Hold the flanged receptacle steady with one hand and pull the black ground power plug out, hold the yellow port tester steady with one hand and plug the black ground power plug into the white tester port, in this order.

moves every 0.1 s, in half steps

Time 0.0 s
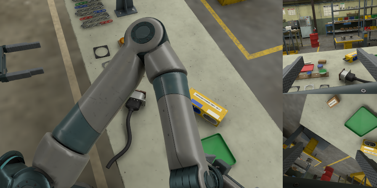C558 R567671289562574525437528572128e505608353 L410670396595507531531494405128e264686381

R499498498500500500480 L499498498500500500470
R503496517501496494500
R510494543502488485500
R519492583504478472500
R524490617507468458500
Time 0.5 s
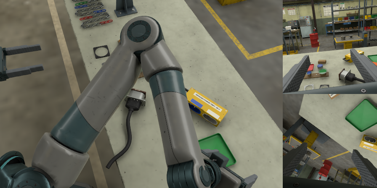C558 R569670297567568531435533568108e502609355 L410670396595507531531494405098e264686381

R528486643510460444500e451544554
R530482661513456433500e455562552
R528482666514454425500
R523480665514452421500
R516482658515454418500
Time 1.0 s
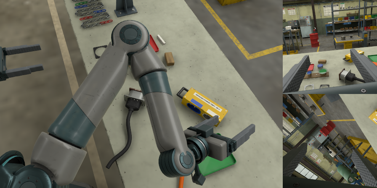C558 R575667331576529558439560551108e493621365 L410670397595507531531494405098e264686381

R508482648515458418500
R500486639512462422500
R494490631510464425500e486586518
R491492621508468429500e481588519
R487496614503470432500e473608517
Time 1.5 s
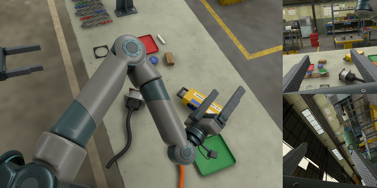C558 R575665359562486577465583543108e490639370 L410670397595507531531494405098e264685381

R482500608499472437500e462620519 L504502500498498501500
R478508601496474441500e464624511 L512510504498496504500
R475510596494474445500e465616505 L526516512495494508500
R471514589490474450500e467616497 L537522517495492510500
R468518581485474453500e469624489 L545530524492488514500
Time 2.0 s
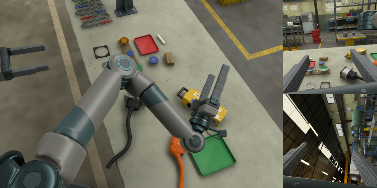C558 R571667380537469588494593535108e484662372 L414673399593512534535493406098e269687384

R463522577481472455500e471628480 L552534527489486516500
R460524572477470455500e480634468 L554536530487484517500
R455528568471468457500e490632454 L558538532487484517500
R451534561465464458500e505632440 L557540531488484519500
R448540556458460460500e521630423 L556540529488484519500
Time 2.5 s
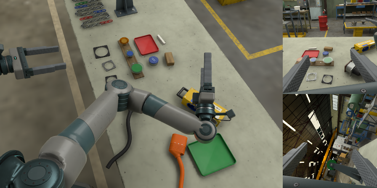C558 R562672394507481598518597517108e481689365 L426681406587526542546490412098e286688393

R444546549450456461500e543620410 L555540524488484519500
R440550544441452462500e567606392 L555542520488484519500
R438552536433448464500e593588374 L553542514488484519500
R435556529428446465500e618562360 L549542507490484518500
R437558520425446467500e631528359 L545542500489484516500
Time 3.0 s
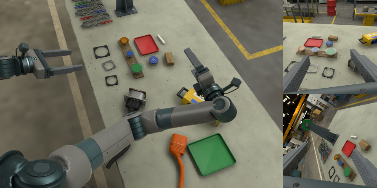C558 R550683403474528592543589486108e495710343 L437691410578541548556490418098e305689399

R437560513426450468500e634492371 L540540496491486515500
R440560507427454470500e629458393 L537542491489486516500
R440558502431456472500e616436418 L535542485489486516500
R443556500434458473500e602416444 L535542481489486516500
R442556498438462473500e583408467 L536546475489486516500
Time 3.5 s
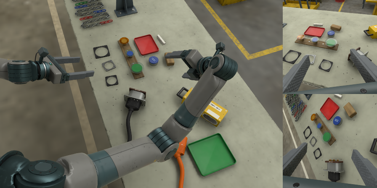C558 R538696406459574554569564465108e520703322 L446700408567553552565490425098e323690400

R440556495440464472500e565406488 L536548471489484516500
R437558494445468473500e545416505 L535550462489484516500
R435558494451470474500e529426520 L534550456489484516500
R431558496456474475500e512442528 L531550452489486516500
R430558497461476475500e501454535 L529548449489486516500
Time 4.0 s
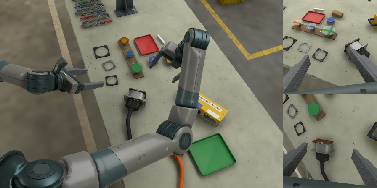C558 R525709405468594514586535463108e529687323 L453710400555564554574493433098e341693398

R426560499466480476500e490468541 L527548448491486515500
R425562500469484477500e481480545 L527548445491486515500
R423564501472486478500e478484544 L528548447491486515500
R423564501475488478500e478482544 L528548447489488516500
R426560502478492480500e480480543 L525546449491488515500
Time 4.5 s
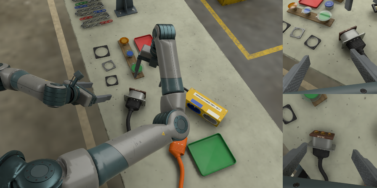C558 R510723406484598490594512468108e526682331 L460721390542573553581497441098e358697391

R432556500482494483500e482478539 L523540453491490513500
R443546500486496485500e484476536 L518532461493490511500
R452538499488498489500e486478530 L515526467494492509500
R467526500493498493500e489484524 L509518476
R481514500497500495500 L503510486
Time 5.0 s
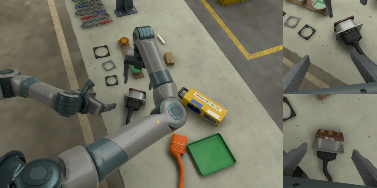C558 R500732406493598480595500470108e524678337 L463727383534578552584500446098e369699385

hold
hold
R496496498500500500500 L499496498500500500500
hold
R498502497
R497516495e502496499 L497498499
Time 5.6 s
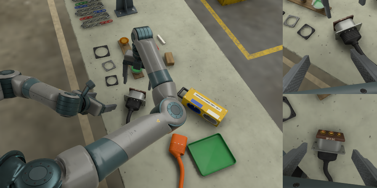C558 R499732406494598480595500470108e523677337 L464727382534579552584500446098e369700385

R495534492e507492496
R493552488500502500500e510486494
R492564486e506500491
R492568484
R492568484
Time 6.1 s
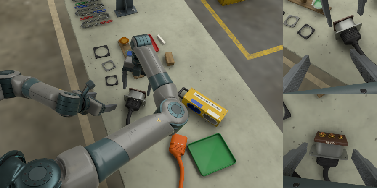C558 R498743404494598480595500469108e525677336 L464727382534579552584500446098e369700385

R495560484
R494550487
R496538490
R496526493
R497514495
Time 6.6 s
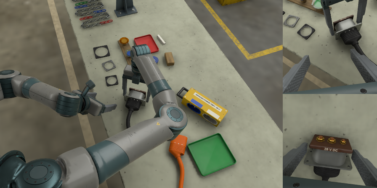C558 R498753402494598480595500469108e525682333 L464727382534579552584500446098e369700385

hold
hold
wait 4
R496494498
hold
hold
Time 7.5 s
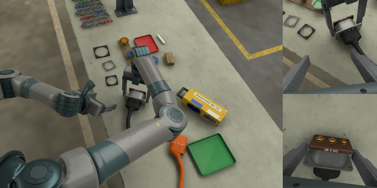C558 R498754402494598480595500469108e525682333 L464727383534579552584500446098e369700385

R496496498
hold
hold
R497498499500500500460
R497498499500500500460
R497498499500500500460
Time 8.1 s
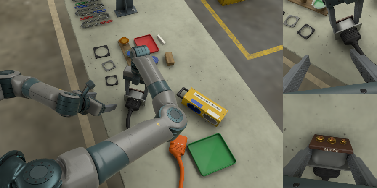C558 R498754402494598480595500469079e525682333 L464727382534579552584500446098e369700385

R496498498500500500490
R496498498500500500490
R496498498500500500490
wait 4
R494492499500502500500 L504502500
R493486500500504500500 L513506501
R490484504500510500500 L521512503
R487484506500516500500 L528516504
R484486508500520500500 L534520505
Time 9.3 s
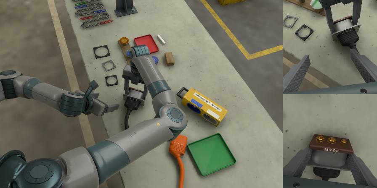C558 R497753402493598481594500465080e524682333 L467730383533579552584500446098e371700384

R479490508500522500500 L538522504500500500500
R480488510500522500500 L540524508
R480488510498524501500 L540524508
R482490509498522501500 L538522507
R484496505498518501500 L534518505
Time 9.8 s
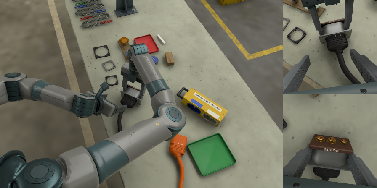C558 R493752405490598482587500451080e523683335 L475735385533579552584500446098e376699381

R488502503498512501500 L525514503
R492504503500508500500 L520510502
R496502500 L512506500
L504502500
hold
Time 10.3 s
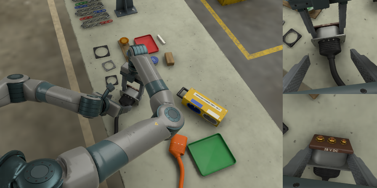C558 R492754405489598482584500447080e522684335 L480737386533579552584500446098e379699379

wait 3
L496496498
L495496496
hold
L496496498
hold
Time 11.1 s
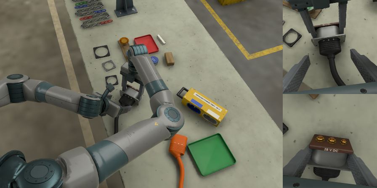C558 R492754405489598482584500447080e522684335 L480737386533579552584500446098e379699379

hold
L503512508
L511530517500498500500
L518550529
L524560535
L522558536
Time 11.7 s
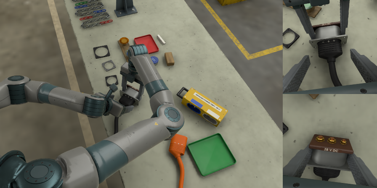C558 R492754405489598482584500447080e522684335 L482744390532579552585500447098e379701378

L520550532
L516538525
L511528517
L504516510
L500506504
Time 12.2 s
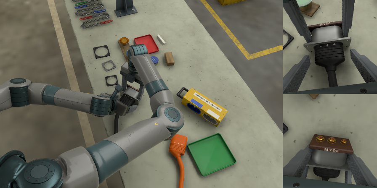C558 R492754405489598482585500447080e522684335 L486753395532579552585500447098e380702376

hold
hold
hold
L496496498500500500460
L496498498500500500460
L496498498500500500460
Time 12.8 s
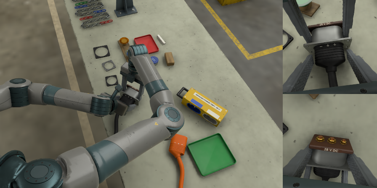C558 R492754405489598482585500447080e522684335 L486753396533579552585500447069e380702376

L497498499500500500460
L497498499500500500490
L497498499500500500490
L497498499500500500490
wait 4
R498494501 L497496495498500501500
R499492503502502499500 L496494490497500502500
R503492505503502498500 L495494484493500504500
R505492508507504496500 L492496479490500504500
R506492510 L491498475489502505500
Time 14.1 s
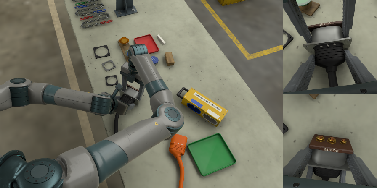C558 R492754405489598482584500447080e522684335 L486753395532580551585500447070e381702376

R507492512508504495500 L490500473
L490500473492500505500
R507492512
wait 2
R510492513 L490502473
R513492513507502496500 L489502471492500505500
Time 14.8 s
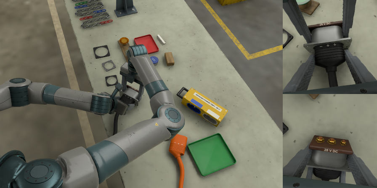C558 R492754405490598484584500446080e523684334 L486753395532581550585500447070e381702376

R514492515 L487504468
L485504465
R515492517507504496500 L483504461490502506500
L482504459
L481504458
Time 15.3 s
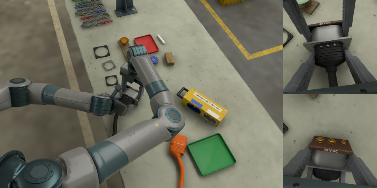C558 R492754405490598484584500446080e523684334 L485752394531581550585500447070e380702376

L481506458
R516494518507502496500 L481506458
L481506458
L482506459
L483506461
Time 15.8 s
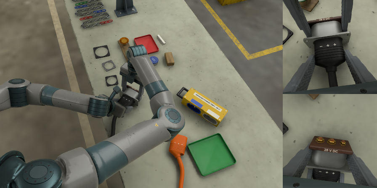C558 R492754405490598485584500446080e523684334 L484752392532581550584500446070e379703376

L484504463
R514494515 L483504461
hold
R499492503
hold
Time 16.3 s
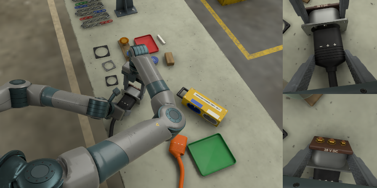C558 R494754407491599487584500445080e523684334 L482754387529584545584500446070e379704376

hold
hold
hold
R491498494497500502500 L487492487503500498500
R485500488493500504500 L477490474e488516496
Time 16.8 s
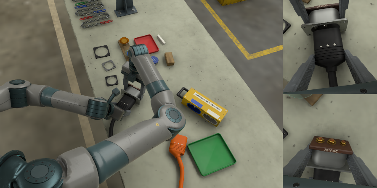C558 R494754407491599486584500445080e523684334 L481753386530584546584500446070e379704376

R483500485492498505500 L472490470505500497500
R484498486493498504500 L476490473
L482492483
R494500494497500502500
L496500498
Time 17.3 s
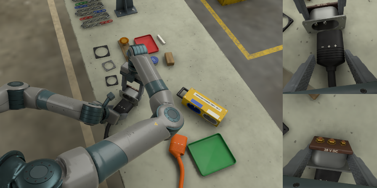C558 R492753405489598483584500446080e522684335 L477752382531582548584500446072e376706375

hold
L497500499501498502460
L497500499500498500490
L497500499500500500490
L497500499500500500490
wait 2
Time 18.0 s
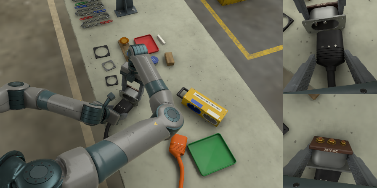C558 R492753405489598482584500446080e522684335 L478752382530582548584500446069e377706375

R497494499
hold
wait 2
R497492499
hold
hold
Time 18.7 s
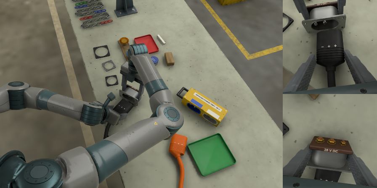C558 R492753405488598482584500446080e522684335 L478752382530582548584501446069e377706375

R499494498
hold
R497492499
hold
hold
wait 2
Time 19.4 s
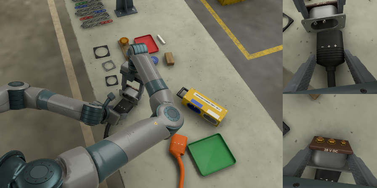C558 R492753406488598482584500446080e522684335 L478752382530582548584501446069e377706375

R498500497500500500528 L498480497500506500500
L499458494500512500500
R499496498 L501430490499522498500
R499490498502500499500 L500416486501530497500
R502470503 L502420480502538499500
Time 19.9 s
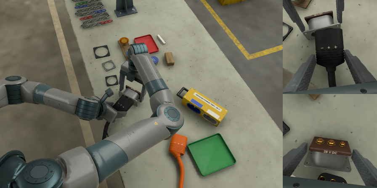C558 R492752406488598482584500446108e522684335 L478742380536583543577500436069e375702379

R504448507 L502436477502544499500
R507418512 L504456476500548500500
R513402513500498500500 L503472475500550500500
R527404509500490500500 L500484474500550500500
R543420501502480499500 L499492472499550498500e464490525
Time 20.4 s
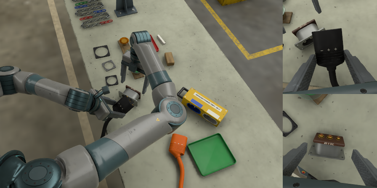C558 R495736408489598483586500448108e524677337 L479736376548583529551501414067e370696387

R563448491503470501500 L499498472499550498500
R578470482503462501500 L501500471499550498490
R588486478503456501500 L499502475502546499500
R593492475504454500500 L500500477502540499500
R591494476504454500500e524480471 L497500480500534500500
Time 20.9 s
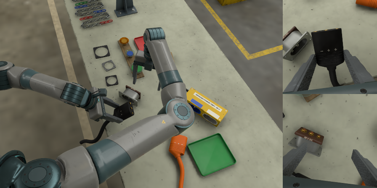C558 R512731405493598483597502474108e528672333 L479737371555582512521501402067e363694391

R592494473504454500500e524478471 L498498485500526500500
R590496474504454500500e522480472 L496496490499518498500
R591496476504454500500 L497496495
R591496476504454500500 L496496498
R591496476504454500500
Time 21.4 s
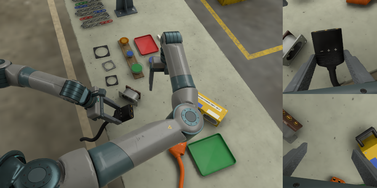C558 R532731400498599484600503507108e534668326 L479737370557582506511500401066e361693393

R593496475504454500500
R591496476506454499500
R590496474506454499500
R590496474504452500500
R591496476504452500500
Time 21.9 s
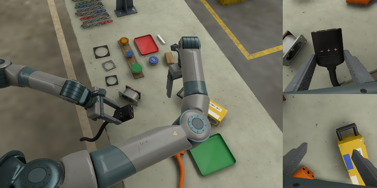C558 R551731396502599488592503540108e538665320 L479737369557582506511500401066e361693393

R589494477504454500500
R589494477506454499500
R588494475506454499500
R582496477504458500500e505488490
R574496480503462498500e504484495
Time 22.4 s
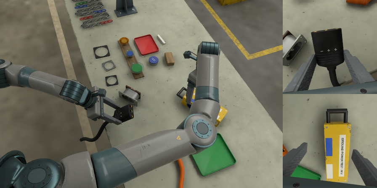C558 R569731392505600492575502567108e540663315 L479737369557582506511500401066e361693393

R560496484503468498500e502492503
R548496486503474498500e501492502
R530496491502484499500e497498507
hold
hold
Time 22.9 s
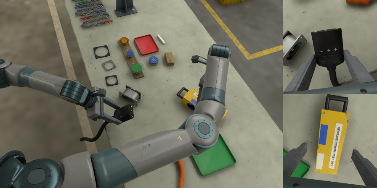C558 R578730390506600494564500576108e541661314 L479737369557582506511500401066e361693393

hold
hold
R480494494501494502492
R460492489502490503500
R436490484503484505500
R416488479503480508500
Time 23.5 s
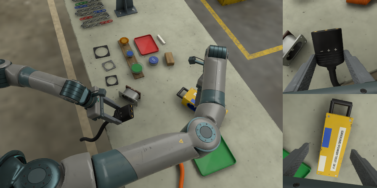C558 R573730389506600495561500579100e542661310 L479737370557582506511500401066e361693393

R398484476504474510500
R385484475502470511500
R379484472502468511500
R376484471503468512500
R375482470503468512500
